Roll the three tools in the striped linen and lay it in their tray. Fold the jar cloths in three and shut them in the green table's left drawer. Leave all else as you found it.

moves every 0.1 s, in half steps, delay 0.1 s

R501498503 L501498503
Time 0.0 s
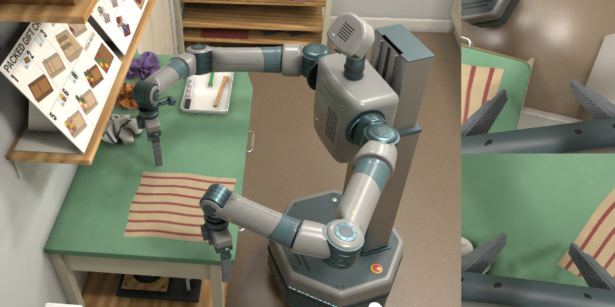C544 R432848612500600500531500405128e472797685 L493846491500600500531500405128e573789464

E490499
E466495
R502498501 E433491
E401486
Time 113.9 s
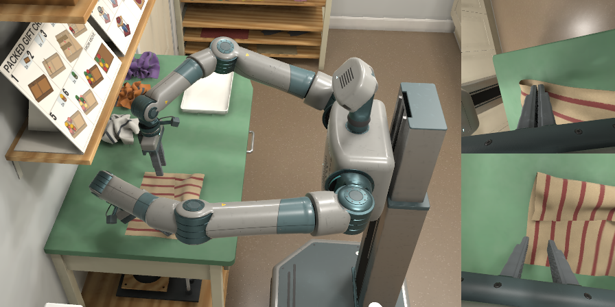C544 R441844585509600499490500400038e497766644 L454852523567574493426567507002e479788481

L500490500
L500490500
hold
hold
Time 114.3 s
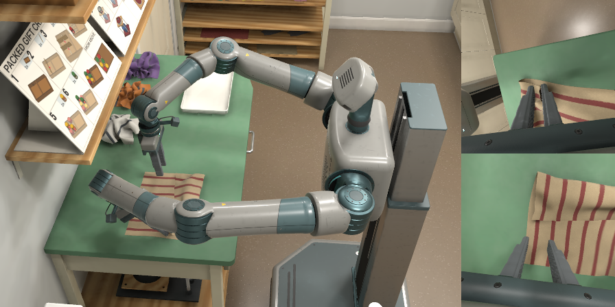C544 R441844585509600499490500400038e497766644 L453850523567574493426567507014e479787481

hold
R500498500500500504500 L498494502500500504523
R496498500500500506500 L490488502498498508500
R490498502500500508500 L480482502498494516500
R486500500500500510500 L472480502496490520500e506470498
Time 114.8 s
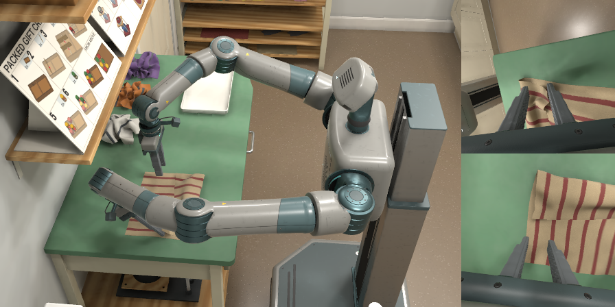C544 R440844585506600499490500400038e497766644 L452849523564576493424565506037e480786481

R484502500502500510500 L468478502494484526500
R486500500502500510500 L470480504492478526500
R488500500 L472484504490472526500
R492500502500500504500 L476490506490470522500
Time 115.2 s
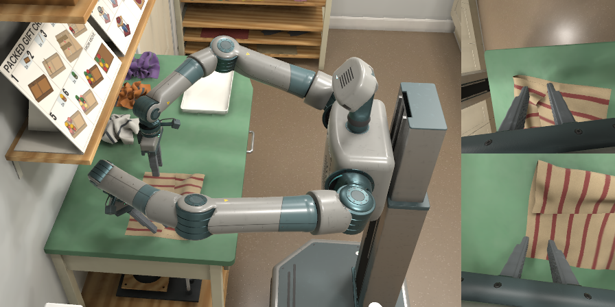C544 R437844585501600500490500400038e497765644 L446846524553585496415553495037e481779479

R494502502 L480492506490468520500
R494502502 L482494506490466518500
R494500500 L484494504490466518500e506476490
R496500500 L482494504490466518500e508474492
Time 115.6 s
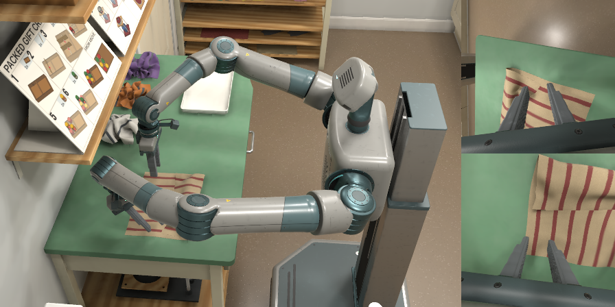C544 R436845585500600500490500400038e497766644 L442845525542591500413541473037e482775475

R496500500 L484494506490466518500e504482494
R496500502 L482494506490466518500e506482494
R494500502 L484494506490466518500e504484496
R494500502 L482494504490466518500e504482498
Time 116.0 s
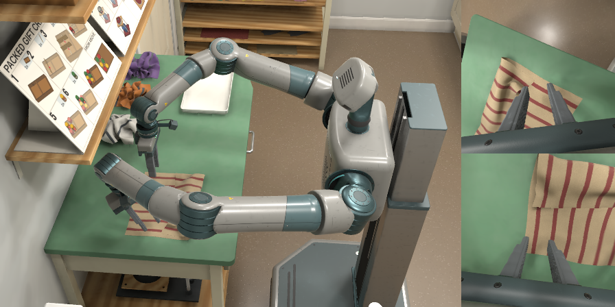C544 R434845585500600500490500400038e497767643 L438845525532595502417529453037e484770472

R496502500 L482494502488466518500
R496502500 L482494502490466518500
R494502502 L482494504490466518500
R494502502 L482498504492464516500
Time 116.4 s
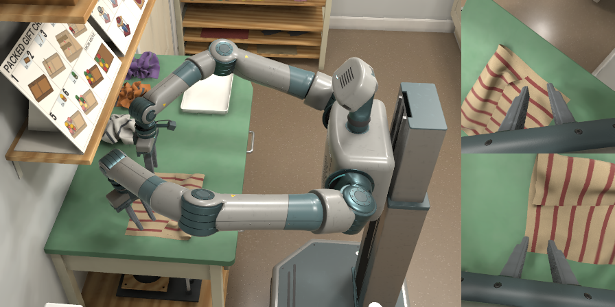C544 R433846585500600500490500400038e496767642 L435844526521598500427516434037e485766471

R494502502 L480502504492464514500
R494504500 L478504506494462512500
R492504502 L478506506496462512500e498496514
R490506502 L478510506498462510500e498498514
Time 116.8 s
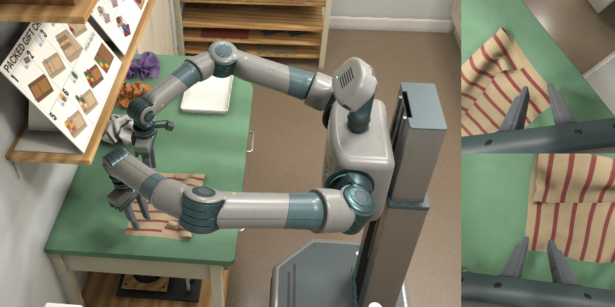C544 R431847585500600500490500400038e496768641 L431845527513599500443507418037e486764471

R490506502 L478512506498462510500
R492504500 L478512506498462510500
R492504502 L478512508498462510500
R492506502 L478512506498462510500
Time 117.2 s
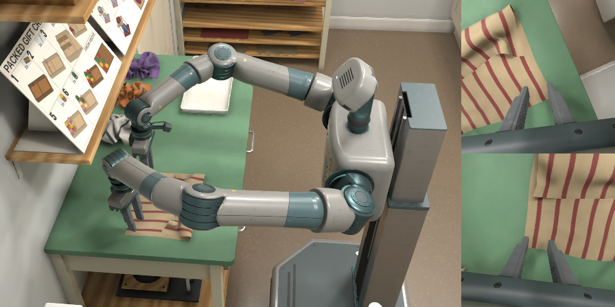C544 R429848586500600500490500400038e495770640 L426847528507600500464503407037e486763473

R492506502 L480510506498466508500
R494504502 L484508504498472508500
R496502500 L488506504500478506500
R498500500 L492504502500484504500
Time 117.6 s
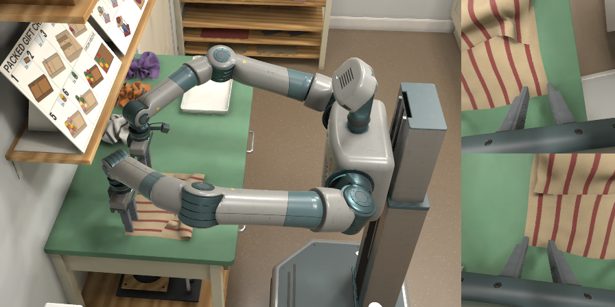C544 R428849586500600500490500400038e494771639 L422849529502600500484500401037e485763475

R500500500
L500500500500496502500
hold
hold
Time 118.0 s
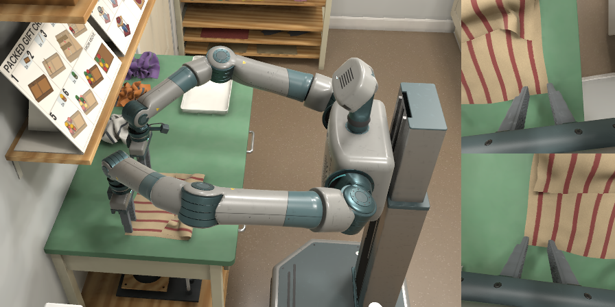C544 R427850586500600500490500400038e494772638 L421850529500600500490500401037e485764475

L502496500
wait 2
R502502500 L502502502
R502508500 L502508504e494506514
R502516500 L502516506
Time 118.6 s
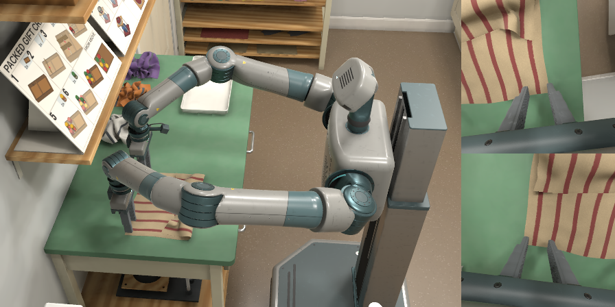C544 R427850586500600500490500400038e494772638 L421850529500600500490500401037e485764475

R502520502 L502518508
R502518502 L502518508
R502514502 L502514506
hold
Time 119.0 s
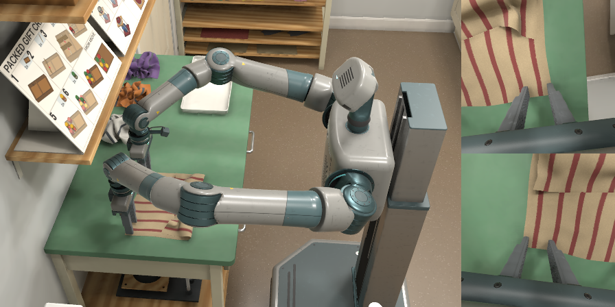C544 R427854586500600500490500400038e494773639 L421854530500600500490500401037e484765476

hold
L502498500
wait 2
R502500500 L502500500
R502502500 L502502500
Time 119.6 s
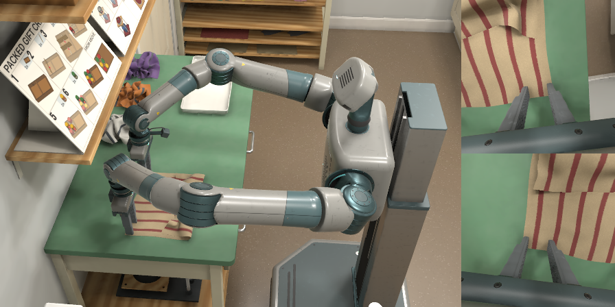C544 R427854586500600500490500400038e494774639 L421854530500600500490500401037e484765476

R502504500 L502504500
R502504500 L502504500
R502506500500500500497 L502506500
hold
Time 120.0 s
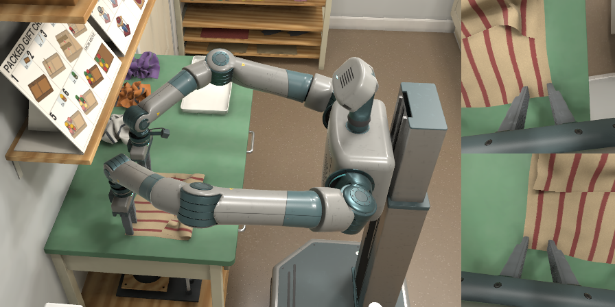C544 R427855586500600500490500400038e494774639 L421855530500600500490500401037e484766476

L502504500
hold
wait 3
R502504498500500500497 L502504502498500500497
R502504496500500500496 L504504504
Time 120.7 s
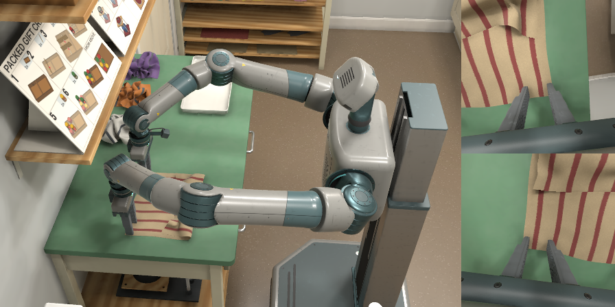C544 R427855586500600500490500400036e493775638 L421855530500600500490500401037e484766476

R502504494 L504506506500500500497
R502504494500500500497 L504504508
R502504492 L504504506500500500497
R502502492498500500497 L504504510
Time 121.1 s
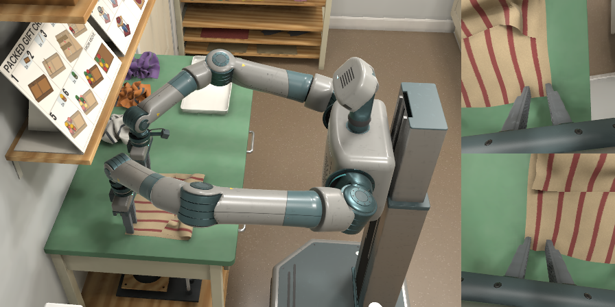C544 R427855585500600500490500400029e493775638 L421855531500600500490500400031e484766477

R502502490 L504504510500500500497
R502504490498500500497 L504504510
R502504490 L504504510500500498497
R502504490500500500497 L504504510
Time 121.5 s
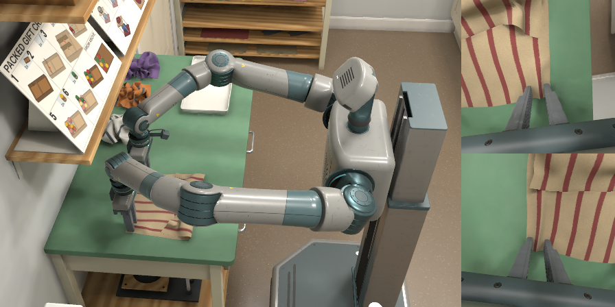C544 R427855584500600500490500401023e493775637 L421855532500600500490500400025e484766478

R502504488 L504504510500500500497
R502502488500500500497 L504504510
R502504490 L504506508500500500497
R502504494498498500497
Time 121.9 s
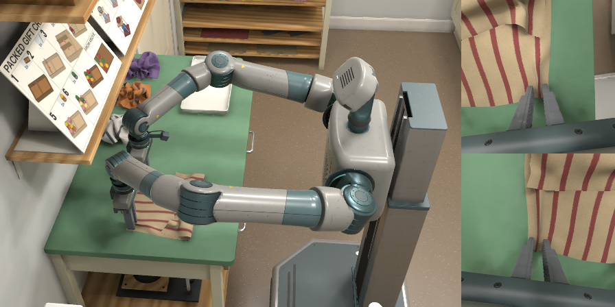C544 R427855583500600500490500401017e493775636 L422855533500600500490500400018e484766479

L502504504500500498497
R502504498498500500497
L502504502500500500497
R502504498500500500497
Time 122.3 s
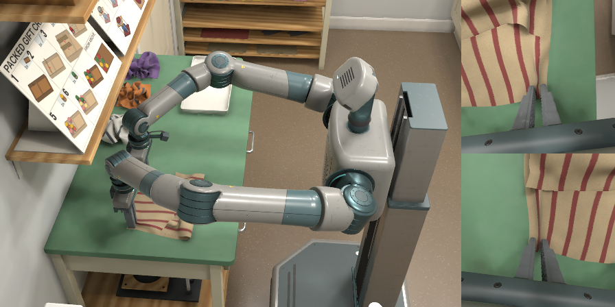C544 R427855582500600500490500400012e493775636 L422855534500600500490500400012e483766479

L502504500500500500497
R502504500500500500497
hold
hold
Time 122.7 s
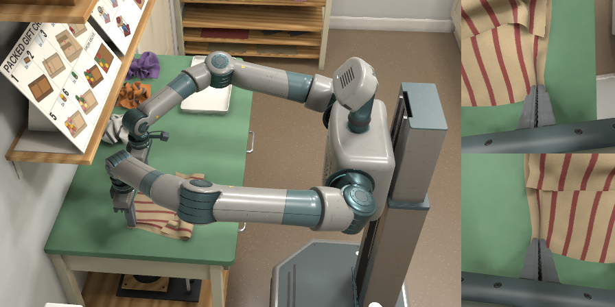C544 R427855582500600500490500401002e493775635 L422855534500600500490500400002e483766479

R504498498500500504497 L506498500500502502497
R506490498500498506500 L508492500500502506500
R510480498500498510500 L514482498502500510500
R516468498500500512506 L518470498502500514506
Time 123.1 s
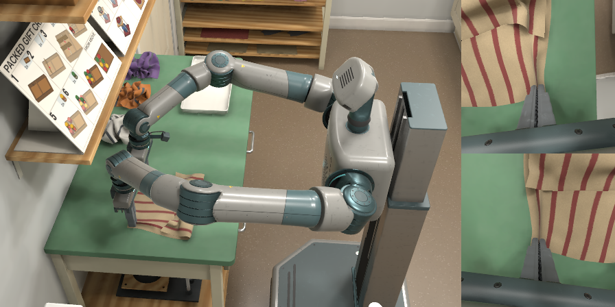C544 R427855582498600500490500400002e493774636 L422855534499600500490500401002e484765478

R524460498502500516500 L524460496502500516500
R530456498502500516500 L532458496502500516500
R534456498502500516500 L534456496502500516500
R536458496500500516500 L536458496502500516500e528454470
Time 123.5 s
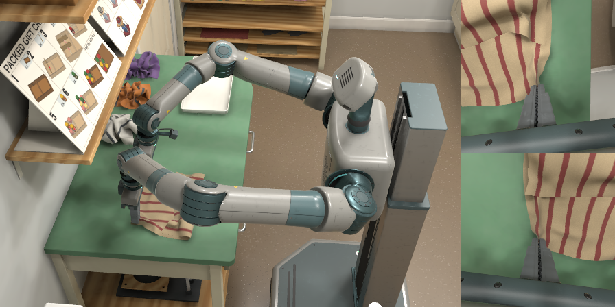C544 R430849582489599501491500400002e496767642 L426849533489599501490500401002e488758472

R538458496500500516500 L538458496502500516500
R540462498502500516500 L540460496502500516500
R542464498502500514500 L542464496502500514500
R544468497502500514500 L544468497502500514500
